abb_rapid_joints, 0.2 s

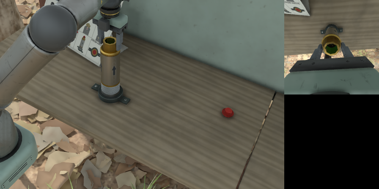R joints 74 39 82 103 -40 75 -162, 489 -137 256, 0 0 -100, 0 -100 0, 61. Torso joints 539. Base. Camera -305 -671 967, 63 31 -71, 50 -87 6
MoveAbsJ [74.0,38.7,82.0,102.6,-39.9,75.2,-162.0], vmax, fine, tool0;
g_MoveTo 60.9;
Set_torso [539.1];
Set_base [0.0,0.0,0.0];

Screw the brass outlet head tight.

MoveAbsJ [74.4,41.8,85.1,102.7,-43.0,77.3,-167.2], vmax, fine, tool0;
